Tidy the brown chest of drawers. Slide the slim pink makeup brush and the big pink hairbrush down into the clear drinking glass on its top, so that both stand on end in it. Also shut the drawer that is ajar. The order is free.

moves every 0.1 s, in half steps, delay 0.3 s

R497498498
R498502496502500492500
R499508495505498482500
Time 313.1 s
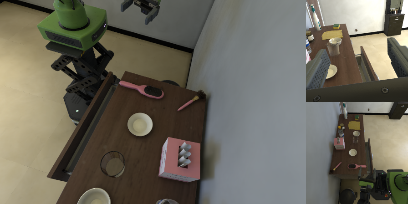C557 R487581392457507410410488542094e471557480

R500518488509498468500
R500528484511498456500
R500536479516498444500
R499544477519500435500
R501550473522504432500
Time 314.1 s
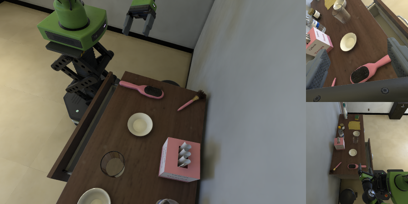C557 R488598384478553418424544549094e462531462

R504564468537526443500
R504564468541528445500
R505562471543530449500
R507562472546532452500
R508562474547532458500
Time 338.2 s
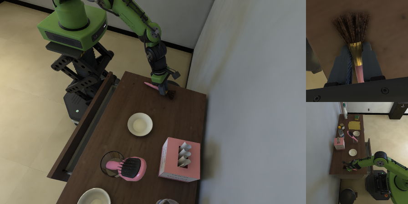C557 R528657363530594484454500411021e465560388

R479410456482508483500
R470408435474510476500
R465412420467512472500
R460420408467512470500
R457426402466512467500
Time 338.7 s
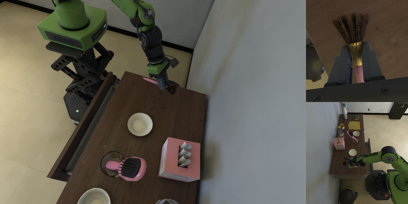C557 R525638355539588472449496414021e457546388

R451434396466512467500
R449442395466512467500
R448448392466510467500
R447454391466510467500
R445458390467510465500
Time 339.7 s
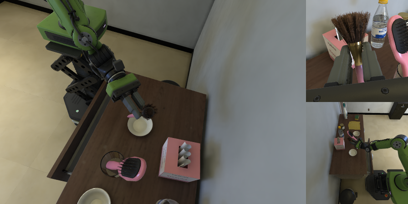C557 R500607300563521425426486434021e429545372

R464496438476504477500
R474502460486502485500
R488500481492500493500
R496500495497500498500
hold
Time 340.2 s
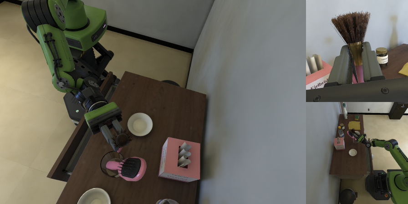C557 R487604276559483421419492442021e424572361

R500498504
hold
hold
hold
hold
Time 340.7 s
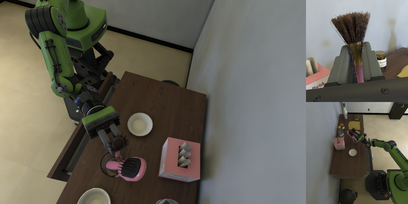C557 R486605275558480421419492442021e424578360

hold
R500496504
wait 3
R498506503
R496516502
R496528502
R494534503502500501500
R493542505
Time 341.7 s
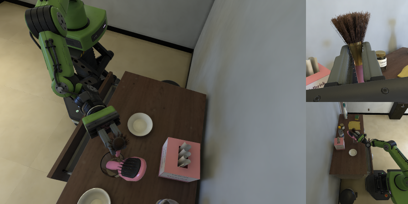C557 R486605275558480421419492442021e424578360

R493546505502500501500
R494548503
R494544503
R494540503
R495532504500502500500
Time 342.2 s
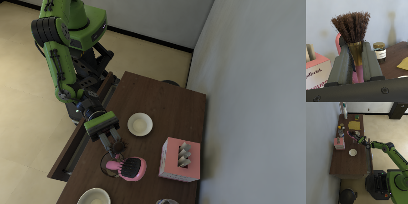C557 R485616275558482421419492442021e424587360

R495524504
R495518504
R496512502
R497506501
hold
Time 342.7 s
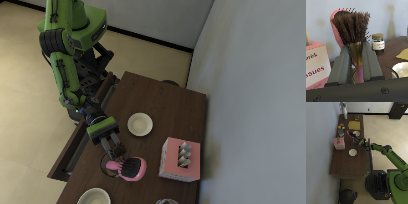C557 R484627276558482420419492443021e424597360

R498498503
hold
hold
R499498502502500501522
hold
hold
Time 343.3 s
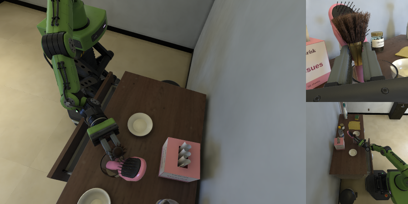C557 R484629276558482420418492443021e424599361

hold
hold
hold
hold
hold
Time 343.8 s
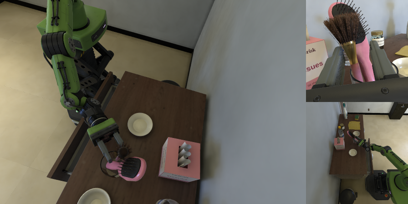C557 R484629276558483420419492443043e424599361

hold
hold
R494496510
R487496518498500499500
R479496529
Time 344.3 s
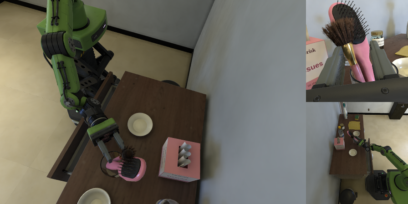C557 R484629276558483420419492443043e424599361

R473498540500498500500e498472496
R462496550506496506500
R455498559514496512460
R443498564523496520460
R435500569532492529460
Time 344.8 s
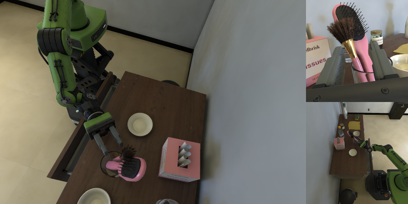C557 R479630283559484421419492442043e423595360

R426502573539488536500e469368514
R420506576547486543461e470360529
R416516579549486544500
R412528581550486545500
R413542580551486543500
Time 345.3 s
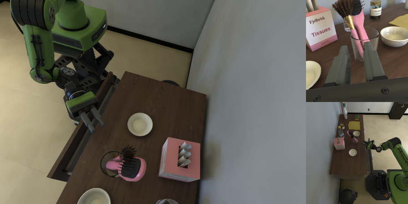C557 R462630300563521425425489434017e418569361

R415554576550486542500
R421568570544486539500
R430580562540488534500
R445592552531492527500
R457598543521494519500
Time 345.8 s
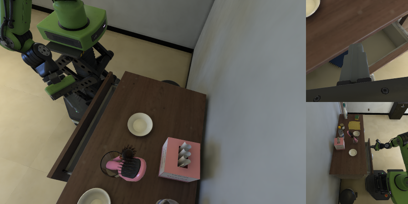C557 R440641320552571453438494422000e416545369

R468594532513496510500e502570469
R480582523
R488564516
R494544510499500502500
R496522507
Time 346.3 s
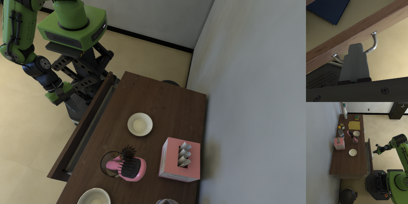C557 R428666331541587472443500418000e417556364

hold
R499498502500500500500
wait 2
R505496499
R514496496
R526496494
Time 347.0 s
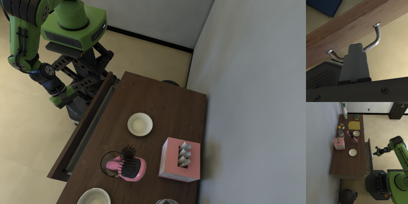C557 R427674333540587472444500417000e416565361

R537498491
R547498490502500501500
R555498488
R569496484
R568496486
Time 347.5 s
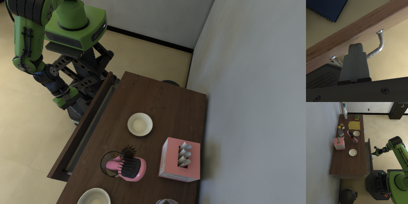C557 R432674331540587472444500417000e419565362

R561496486
R554496489
R543496492
R533496494499500497500
R524496498
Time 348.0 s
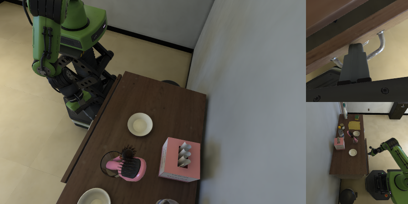C557 R446674327539588473443500418000e430564364

R516496500
R504498500
hold
hold
hold
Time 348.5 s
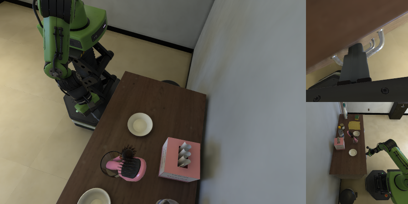C557 R455674326540588473443500418000e434565365

hold
R491494504500500500510
R480488507500500500540e497492501
R470476508500500500540
R465464510500500500540
R461448512500500500540
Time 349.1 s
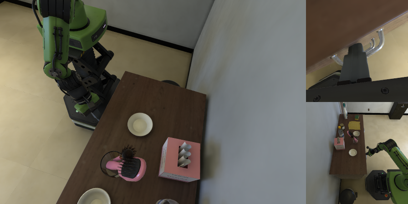C557 R454673326540587473443500418000e434565365

R461436512500500500540
R465432510500500500540
R472436509500500500539
R480446507
R485462505
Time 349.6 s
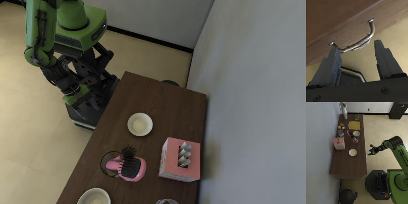C557 R444661328540587472443500418062e429555367

R492480502
R496492502
hold
hold
hold
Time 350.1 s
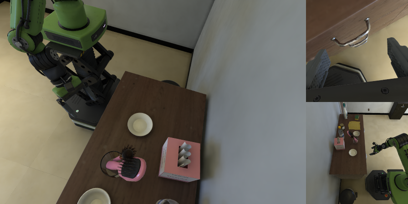C557 R440651329540588473443500418094e425545371

hold
hold
hold
hold
hold
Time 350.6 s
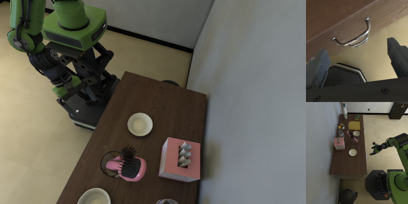C557 R440651329540588473443500418094e425545371

hold
hold
hold
hold
hold
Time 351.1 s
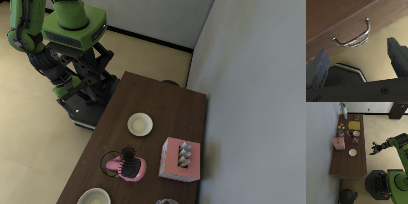C557 R440651329540588473443500418094e425545371

done
